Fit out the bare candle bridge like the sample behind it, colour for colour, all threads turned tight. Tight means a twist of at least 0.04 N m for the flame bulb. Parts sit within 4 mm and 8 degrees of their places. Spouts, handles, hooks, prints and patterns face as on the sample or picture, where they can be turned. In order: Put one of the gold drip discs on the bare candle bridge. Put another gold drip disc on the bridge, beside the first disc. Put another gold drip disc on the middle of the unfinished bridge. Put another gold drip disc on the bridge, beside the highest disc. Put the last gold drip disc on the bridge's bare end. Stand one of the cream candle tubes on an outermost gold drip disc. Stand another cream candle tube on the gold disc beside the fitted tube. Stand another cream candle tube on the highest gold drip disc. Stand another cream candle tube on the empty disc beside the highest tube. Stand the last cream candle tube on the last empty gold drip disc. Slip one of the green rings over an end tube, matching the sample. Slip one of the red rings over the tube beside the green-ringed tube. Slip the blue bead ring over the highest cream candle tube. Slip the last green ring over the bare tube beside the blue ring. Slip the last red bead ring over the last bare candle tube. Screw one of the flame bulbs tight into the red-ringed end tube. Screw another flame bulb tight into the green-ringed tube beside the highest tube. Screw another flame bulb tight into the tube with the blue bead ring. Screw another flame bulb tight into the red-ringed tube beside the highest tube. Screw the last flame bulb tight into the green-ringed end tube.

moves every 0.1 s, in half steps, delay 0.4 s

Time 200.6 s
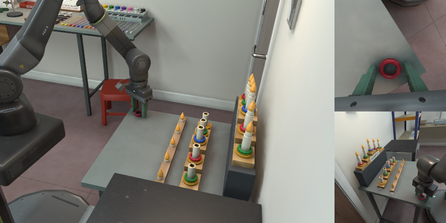C533 R477667501500600500428500569051e429529494

R497500499
hold
hold
hold
R499492498500500500496
R511468495
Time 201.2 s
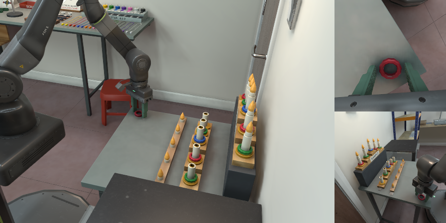C533 R477667501500600500428500569051e430529494

R526444490
R553442477
R579450467
R595462461
R597468462
